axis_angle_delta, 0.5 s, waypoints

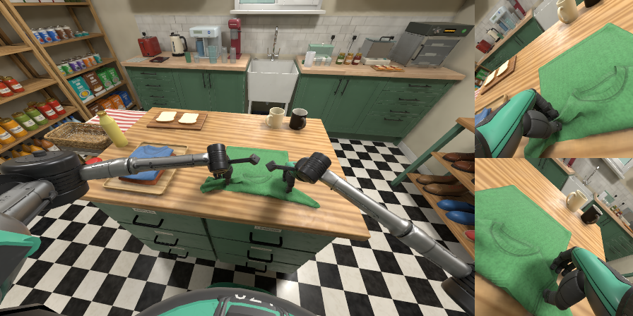R 476 -119 922, -6 0 -100, 100 2 -6, 40, tips 15 19 124, 21 74 125, 4 74 126, -13 75 122, -28 76 110. L 464 109 922, -9 -3 -100, -97 -21 10, 0, tips 15 -37 126, 22 -51 126, 3 -52 126, -13 -47 122, -28 -49 109. Base. Head 9 43. Camera 95 12 1418, 70 11 -70, 15 -99 0

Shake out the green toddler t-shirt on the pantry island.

right position: -0.2 0.1 -0.1; rotation: 0.11 -0.69 -0.71 0.7; gripper: 2.5; thumb: 0.0 0.7 0.0; index: 0.0 -0.8 0.0; middle: 0.0 -1.0 0.0; ring: 0.0 -1.0 0.0; little: 0.0 -0.7 0.0
left position: 0.0 0.0 0.0; thumb: 0.5 -4.0 -2.0; index: -0.3 2.2 -1.0; middle: 0.2 1.1 -0.6; ring: 0.0 0.0 0.0; little: 0.0 -0.1 0.0
base: 0.0 0.0 0.0
